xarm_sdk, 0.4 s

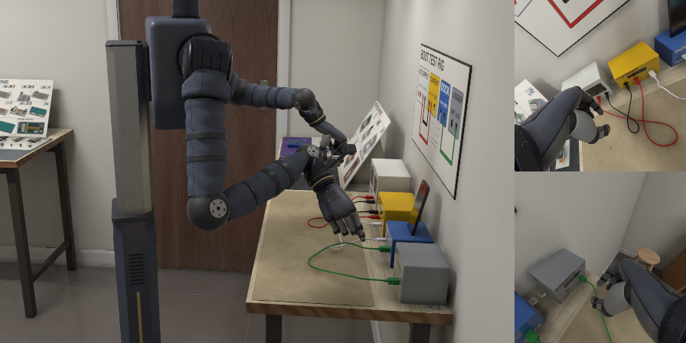R 415 -344 136, 48 -8 -88, -10 -99 4, 12, tips 15 28 124, 15 66 126, 6 43 74, -10 40 66, -22 39 59. L 517 109 175, -5 -4 -100, -98 17 4, 11, tips 15 -28 125, 15 -65 126, 7 -43 74, -10 -40 66, -22 -39 59. Base. Camera -112 -1486 685, 22 93 -30, 97 -23 1
right.set_servo_cartesian([415.3, -344.1, 135.6, 177.7, -28.7, -4.6])
right.set_gripper_position(103)
right.move_thumb(14.6, 28.1, 123.7)
right.move_index(15.3, 66.1, 125.5)
right.move_middle(6.3, 43.3, 74.0)
right.move_ring(-9.9, 40.3, 65.7)
right.move_little(-21.7, 39.4, 59.4)
left.set_servo_cartesian([517.0, 109.4, 174.8, 177.7, -2.7, -99.7])
left.set_gripper_position(97)
left.move_thumb(15.4, -28.3, 124.6)
left.move_index(15.0, -65.2, 125.5)
left.move_middle(6.7, -43.1, 73.9)
left.move_ring(-9.7, -40.3, 65.9)
left.move_little(-21.5, -39.4, 59.4)
base.move(0.0, 0.0, 0.0)

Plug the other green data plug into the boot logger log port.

right.set_servo_cartesian([401.4, -308.2, 155.1, 177.6, -28.8, 0.9])
right.set_gripper_position(100)
right.move_thumb(14.2, 28.1, 123.7)
right.move_index(14.8, 66.5, 125.1)
right.move_middle(6.2, 43.0, 73.8)
right.move_ring(-10.0, 40.2, 65.5)
right.move_little(-21.6, 39.5, 59.2)
left.set_servo_cartesian([521.8, 131.3, 179.7, 187.8, -0.1, -104.8])
left.set_gripper_position(93)
left.move_thumb(15.1, -27.8, 124.5)
left.move_index(14.8, -64.9, 125.5)
left.move_middle(6.7, -43.2, 74.1)
left.move_ring(-9.7, -40.4, 65.7)
left.move_little(-21.3, -39.4, 59.2)
base.move(0.1, 0.0, 0.0)
